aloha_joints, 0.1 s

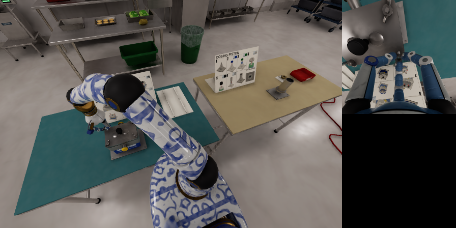R joints -37 42 6 82 -5 57 -3, 468 358 186, 0 0 -100, 68 74 0, 12, tips 0 -15 147, 12 7 145, -12 7 145. Torso joints 595. Base. Head -20 54. Camera 8 126 809, 55 -20 -81, -34 -94 0
[-0.648, 0.726, 0.108, 1.423, -0.084, 0.993, -0.052, 0.09, 0.000, -0.015, 0.147, 0.012, 0.007, 0.145, -0.012, 0.007, 0.145, 0.595, 0.000, 0.000, 0.000, -0.351, 0.951]

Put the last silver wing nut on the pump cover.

[-0.649, 0.734, 0.108, 1.426, -0.085, 0.981, -0.051, 0.00, 0.000, -0.005, 0.142, 0.006, 0.000, 0.141, -0.007, 0.000, 0.142, 0.595, 0.000, 0.000, 0.000, -0.350, 0.951]
